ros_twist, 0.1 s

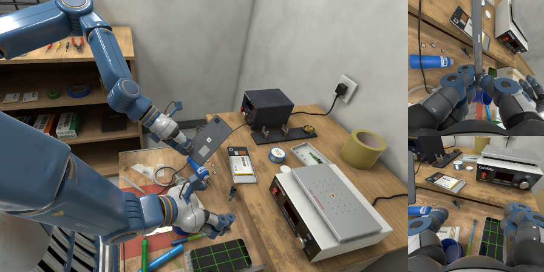R 588 -194 179, 88 22 -42, 24 -97 0, 85, tips 0 -55 116, 15 53 117, -16 53 117. L 568 5 181, 70 -40 -59, 13 -74 66, 0, tips 0 11 115, 15 -8 120, -15 -7 119. Camera 450 -478 660, 25 71 -66, 96 -26 8

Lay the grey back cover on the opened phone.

right_twist: {linear: {x: 0.000, y: 0.000, z: 0.000}, angular: {x: 0.00, y: 0.00, z: 0.00}}
right_gripper: {position: 0.086}
right_thumb: {thumb_x: 0.000, thumb_y: 0.000, thumb_z: 0.000}
right_index: {index_x: 0.000, index_y: 0.000, index_z: 0.000}
right_middle: {middle_x: 0.000, middle_y: 0.000, middle_z: 0.000}
left_twist: {linear: {x: 0.064, y: -0.043, z: -0.022}, angular: {x: -0.46, y: -0.17, z: 0.45}}
left_gripper: {position: 0.000}
left_thumb: {thumb_x: 0.000, thumb_y: 0.000, thumb_z: 0.000}
left_index: {index_x: 0.000, index_y: 0.000, index_z: 0.000}
left_middle: {middle_x: 0.000, middle_y: 0.000, middle_z: 0.000}
